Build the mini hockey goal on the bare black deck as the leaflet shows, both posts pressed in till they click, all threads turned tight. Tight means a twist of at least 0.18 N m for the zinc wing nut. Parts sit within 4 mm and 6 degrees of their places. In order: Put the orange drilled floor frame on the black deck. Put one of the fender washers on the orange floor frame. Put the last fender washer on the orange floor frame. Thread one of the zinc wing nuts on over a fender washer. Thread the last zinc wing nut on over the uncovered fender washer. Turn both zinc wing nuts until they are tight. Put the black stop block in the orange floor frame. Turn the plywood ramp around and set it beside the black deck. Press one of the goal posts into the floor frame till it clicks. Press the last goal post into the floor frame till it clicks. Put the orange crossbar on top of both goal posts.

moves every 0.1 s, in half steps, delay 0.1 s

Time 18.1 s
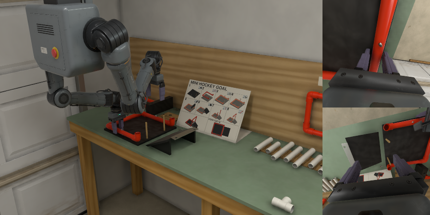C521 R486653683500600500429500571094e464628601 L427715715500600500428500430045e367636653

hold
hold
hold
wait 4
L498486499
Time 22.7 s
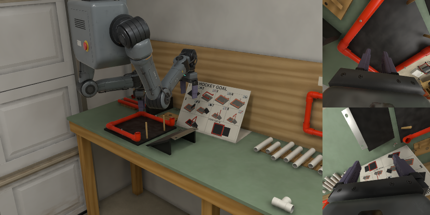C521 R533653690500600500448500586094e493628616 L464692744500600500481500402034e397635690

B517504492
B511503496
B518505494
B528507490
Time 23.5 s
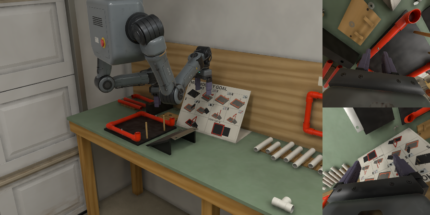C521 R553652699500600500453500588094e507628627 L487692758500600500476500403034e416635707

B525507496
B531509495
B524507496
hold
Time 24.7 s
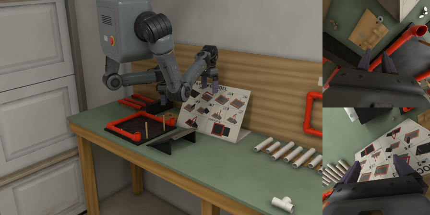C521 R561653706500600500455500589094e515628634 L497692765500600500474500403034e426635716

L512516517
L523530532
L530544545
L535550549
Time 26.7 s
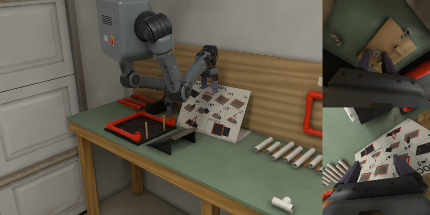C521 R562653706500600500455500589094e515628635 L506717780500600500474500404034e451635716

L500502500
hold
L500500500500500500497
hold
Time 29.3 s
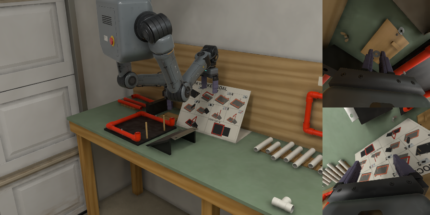C521 R562653706500600500455500589094e515628635 L506706780500600500474500404022e447635718

hold
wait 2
L491494491500504500500
L480488477500508500500
L460478458500516500500
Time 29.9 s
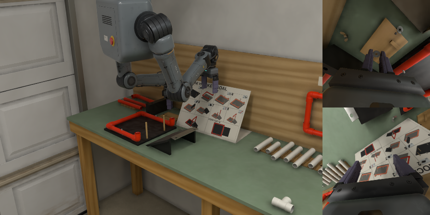C521 R562653706500600500455500589094e515628635 L505705779500600500472500404022e446635717

L443466441500524500500
L429458428500530500500
L425456424498532499500
L433468430498528499500
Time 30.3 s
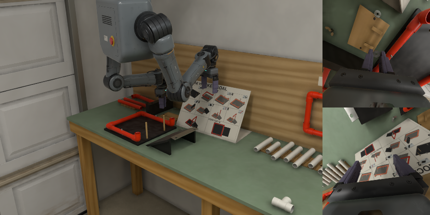C521 R562653706500600500455500589094e515628635 L492697765500600501454501411022e428635710

L449484444500522500500
L472506470499512502500
L491522491
L502518501
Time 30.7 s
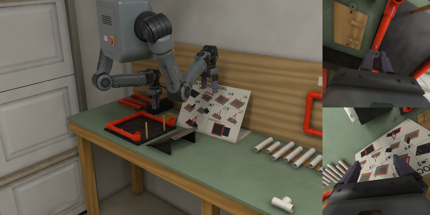C521 R561653706500600500455500589094e515628635 L483696755500600500442500418022e414631702

hold
hold
hold
hold
L500512500
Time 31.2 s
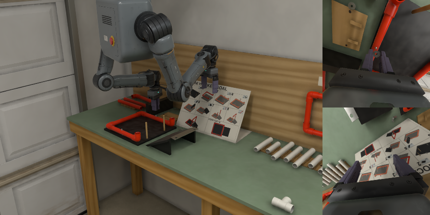C521 R562653706500600500455500589094e515628635 L483697755500600500443500418022e415631701

L499524502
L500534500
L499536502
L498530499
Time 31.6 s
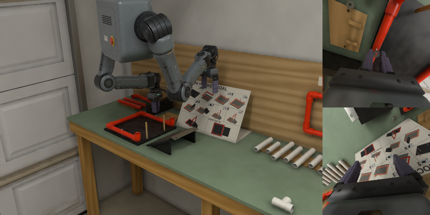C521 R562653706500600500455500589094e515628635 L483701756500600500443500418022e418631698

L498520499501500498500
L499512502
L500510500
L500508500
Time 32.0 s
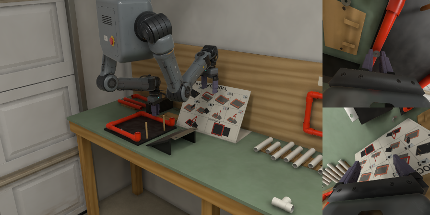C521 R562653706500600500455500589094e515628635 L483707755501600500443500418022e422631695

L500506500
hold
hold
hold
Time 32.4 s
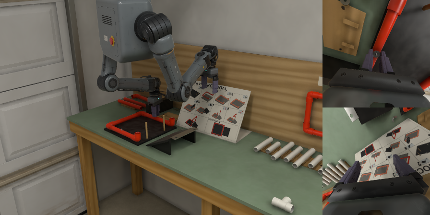C521 R562653706500600500455500589094e515628635 L483708756501600500443500418022e423631694

L500502500
L500504500e493500506
Le493500506
L500502500
L503500499500500500500
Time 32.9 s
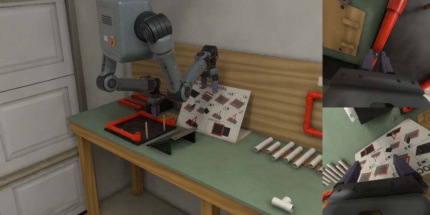C521 R561653706500600500455500589094e515628635 L483709756501600500443500418022e422631695

hold
L500500500
L500500500500500500511
hold
hold
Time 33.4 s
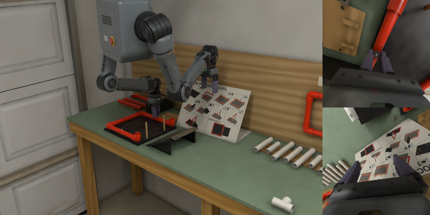C521 R562653706500600500455500589094e515628635 L483709756500600500442500418022e422631695

hold
hold
hold
L500488500
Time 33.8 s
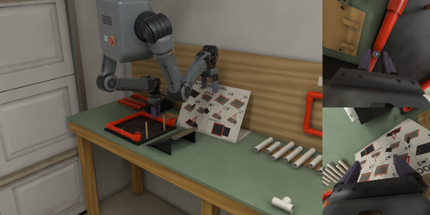C521 R562653706500600500455500589094e515628635 L483709756500600500442500418033e422631695

L500472500
L503448503500504500500
L507436503500512500500
L519460507501526503500
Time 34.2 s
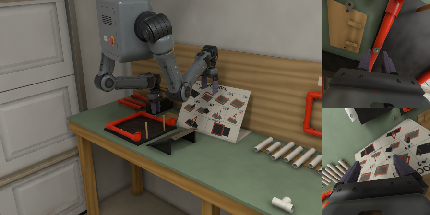C521 R562653706500600500455500589094e515628635 L484700756501600500440501420033e418631698

L532494512501540503500
L542508515503552499500
L543508513503558497500
L536508512504560495500
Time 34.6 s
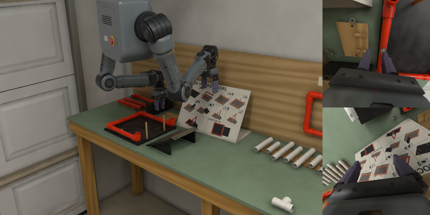C521 R562653706500600500455500589094e515628635 L491698759500600502417501444033e418633705

L534506511503558493500
L531506505504558491500
L529504504506558492500
L524504505505558494500
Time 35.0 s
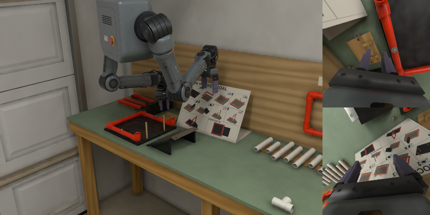C521 R562653706500600500455500589094e515628635 L498700760506600503402506480033e423634704

L523506504504560495500
L520508500504560495500
L520506500504558495500
L520506500504558495500
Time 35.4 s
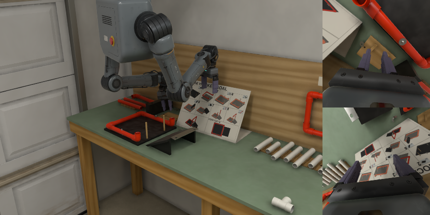C521 R562653706500600500455500589094e515628635 L503701761512599503406511531033e426634703

L520508500504558495500
L518508499504558495500
L519508498504558495500
L521508498504558495500
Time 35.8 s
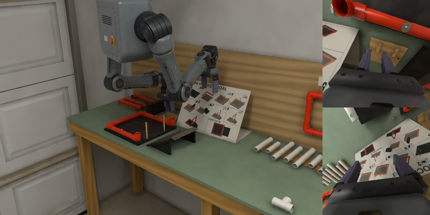C521 R562653706500600500455500589094e515628635 L507703761516599500429512570033e430634704

L521508498504558495500
L519508498504558495500
L519508498505560494500
L518508499505560494500e514502533
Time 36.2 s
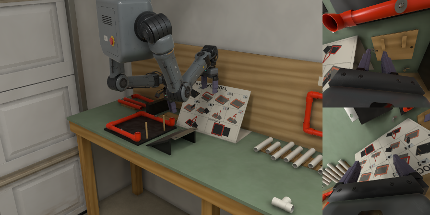C521 R562653706500600500455500589094e515628635 L512705760519598495468511594033e434635708

L518508499505558494500
L516508499504558491500
L517508497503558488500
L517508497501556487500
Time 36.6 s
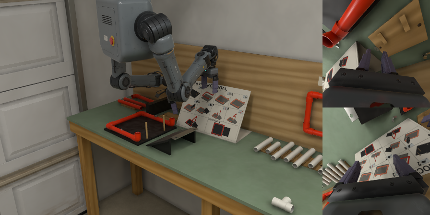C521 R562653706500600500455500589094e515628634 L516707760522597490514507599033e437636715

L513508500500556487500
L512506499500554487500
L512506499500548487500
L510506498499538488500
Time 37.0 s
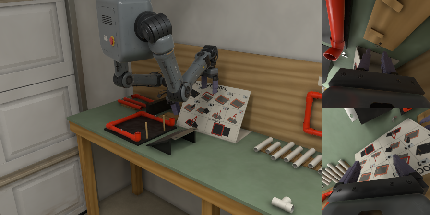C521 R562653706500600500455500589094e515628634 L519708760525595480553503584033e441635723

L507504499498530490500
L503502499499520493500
L502502501500512496500
hold
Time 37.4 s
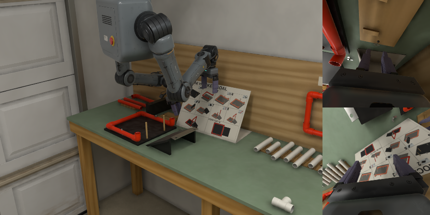C521 R562653706500600500455500589094e515628634 L520709759527593474570500572033e442635730

hold
L500500500
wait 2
L502510496497500501500
L503522493
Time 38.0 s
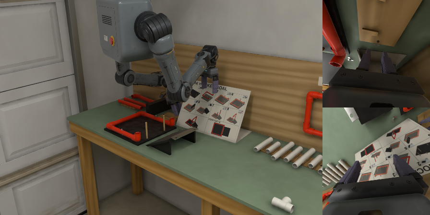C521 R562653706500600500455500589094e515628635 L520709760527593474570499571033e442634730

L503532493
L501538494
L500530496
L501518498
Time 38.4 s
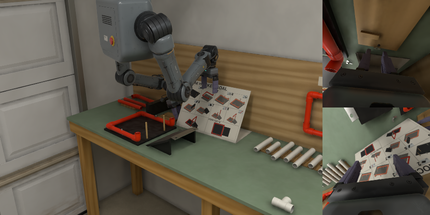C521 R562653706500600500455500589094e515628635 L521716758526593473571501571033e442634732

L502508501
hold
hold
L500500500500500500497
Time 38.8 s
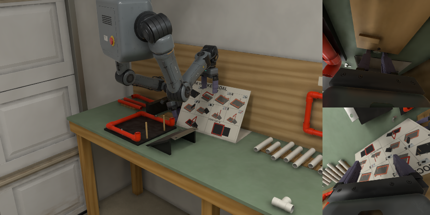C521 R562653706500600500455500589094e515628634 L521718758527593473571501571033e442634732

hold
hold
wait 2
L500500500500500500497
hold
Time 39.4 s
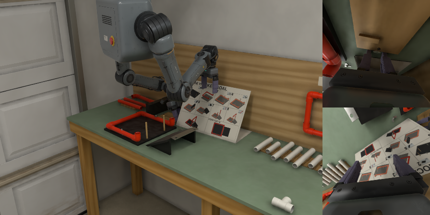C521 R562653706500600500455500589094e515628634 L521718758527593473571501571030e442634732

L500500500500500500497
hold
L500500500500500500497
hold
